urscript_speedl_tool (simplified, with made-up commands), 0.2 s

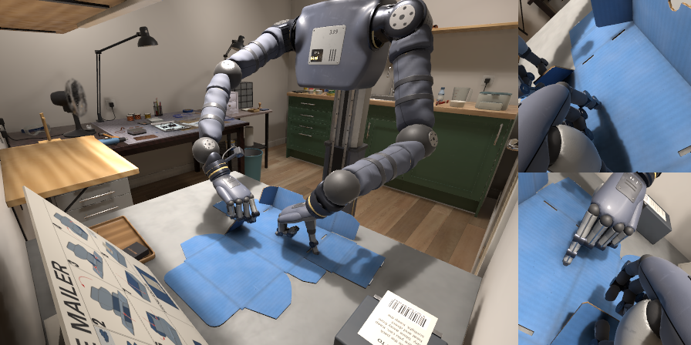R -41 397 596, 10 99 -9, 71 -14 -69, 13, tips 17 27 106, 17 67 108, 6 43 74, -10 40 66, -22 39 60. L 97 428 556, -2 100 -1, 77 1 -64, 71, tips 15 12 123, 16 -104 124, 6 -43 74, -10 -40 66, -21 -39 60. Base. Camera 440, 0 39 92, 100 0 0

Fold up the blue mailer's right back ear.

right: speedl(in_tool([0.001, 0.060, 0.077, 0.00, 0.00, 0.00]), a=5)
right: rq_move(225)
right: set_thumb([0.000, 0.000, 0.000])
right: set_index([0.000, 0.000, 0.000])
right: set_middle([0.000, 0.000, 0.000])
right: set_ring([0.000, 0.000, 0.000])
right: set_little([0.000, 0.000, 0.000])
left: speedl(in_tool([0.000, 0.000, 0.000, 0.00, 0.00, 0.00]), a=5)
left: rq_move(106)
left: set_thumb([0.000, 0.000, 0.000])
left: set_index([0.000, 0.000, 0.000])
left: set_middle([0.000, 0.000, 0.000])
left: set_ring([0.000, 0.000, 0.000])
left: set_little([0.000, 0.000, 0.000])
set_base([0.000, 0.000, 0.00])
